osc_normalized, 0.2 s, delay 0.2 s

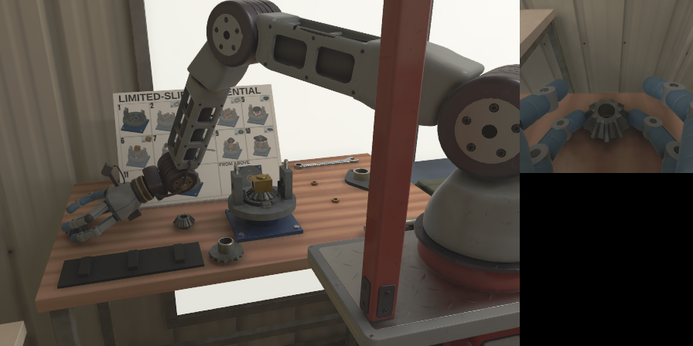R 720 617 31, -3 93 -38, 100 3 0, 70, tips 18 -43 146, 18 43 147, -18 29 148, -18 -29 148. Base. Camera -237 421 496, 90 -21 -37, -24 -97 -2

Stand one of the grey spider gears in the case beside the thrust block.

[-0.011, -0.093, 0.186, -0.108, 0.000, -0.011, -0.11, 0.000, 0.000, 0.000, 0.000, 0.000, 0.000, 0.000, 0.000, 0.000, 0.000, 0.000, 0.000, 0.000, 0.000, 0.000]
